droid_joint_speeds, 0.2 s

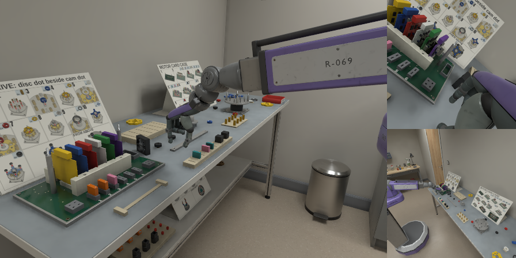R joints 23 77 38 11 -41 -17, 630 -208 92, 2 0 -100, 98 -21 2, 20, tips 15 20 122, 15 75 123, 6 36 86, -8 32 78, -18 32 70. Torso joints 704. Base. Camera 336 520 394, 30 -90 -32, -95 -32 2

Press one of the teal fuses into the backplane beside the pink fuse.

[0.46, -0.05, -0.013, 0.42, -0.07, -0.70, 0.79, 0.000, 0.000, 0.000, 0.000, 0.000, 0.000, 0.000, 0.000, 0.000, 0.000, 0.000, 0.000, 0.000, 0.000, 0.000, 0.000, 0.000, 0.000, 0.00]
